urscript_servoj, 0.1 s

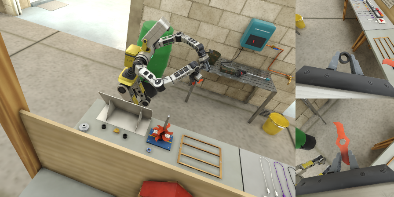R joints 94 42 -57 79 -85 97 -15, 542 -199 347, 28 41 -87, 82 -57 0, 22. L joints 120 22 -105 72 -85 54 32, 643 56 363, 67 -28 -69, -39 -92 0, 32. Torso joints 352. Base. Camera 347 -1505 1169, -9 74 -66, 95 27 18
servoj([1.6347, 0.7343, -0.9912, 1.3834, -1.4854, 1.6884, -0.2640]) # right
rq_move(203) # right
servoj([2.0891, 0.3829, -1.8367, 1.2630, -1.4897, 0.9348, 0.5517]) # left
rq_move(180) # left
set_torso([0.352])
set_base([0.000, 0.000, 0.0000])

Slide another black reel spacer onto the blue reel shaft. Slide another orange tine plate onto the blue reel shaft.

servoj([1.6361, 0.7352, -0.9899, 1.3888, -1.4844, 1.6887, -0.2593]) # right
rq_move(255) # right
servoj([2.0918, 0.3862, -1.8370, 1.2695, -1.4918, 0.9337, 0.5558]) # left
rq_move(203) # left
set_base([0.035, -0.001, -0.0524])
